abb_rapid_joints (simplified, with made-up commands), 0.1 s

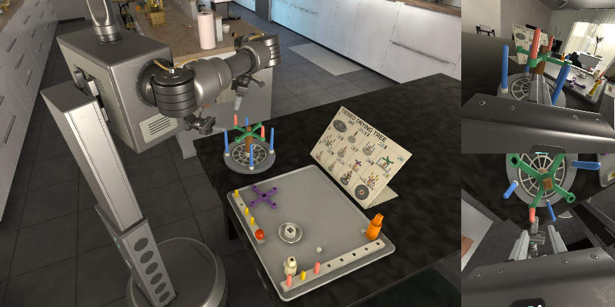R joints 90 0 -105 67 -70 19 24, 540 9 1083, -18 18 -97, -71 -71 0, 39. L joints 16 21 -34 66 -39 32 7, 505 68 936, 39 -92 0, -92 -39 0, 0. Torso joints 937. Base. Camera -272 -827 1753, 52 57 -64, 71 -70 -5
T_ROB_R: MoveAbsJ [89.6,0.1,-104.5,67.2,-70.2,18.9,23.9], v10, fine, tool0;
T_ROB_R: g_MoveTo 39.0;
T_ROB_L: MoveAbsJ [15.8,20.8,-34.3,65.9,-39.3,32.5,7.0], v10, fine, tool0;
T_ROB_L: g_MoveTo 0.0;
Set_torso [937.4];
Set_base [0.0,0.0,0.0];

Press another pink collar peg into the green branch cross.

T_ROB_R: MoveAbsJ [93.9,6.3,-104.3,77.7,-70.5,19.6,28.0], v500, fine, tool0;
T_ROB_L: MoveAbsJ [4.7,19.5,-28.2,79.5,-32.5,23.2,8.3], v600, fine, tool0;
T_ROB_L: g_MoveTo 0.4;
